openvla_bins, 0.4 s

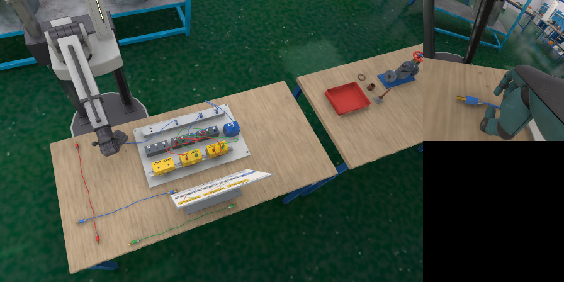R -524 7 1550, -26 38 89, 22 -87 43, 9, tips 18 27 104, 18 67 106, 6 36 87, -9 32 78, -18 32 70. Base. Camera 2276, 9 -43 -90

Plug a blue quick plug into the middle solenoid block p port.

126 130 132 131 125 130 25 128 128 128 128 128 128 128 128 128 128 128 128 128 128 128 128 128 128
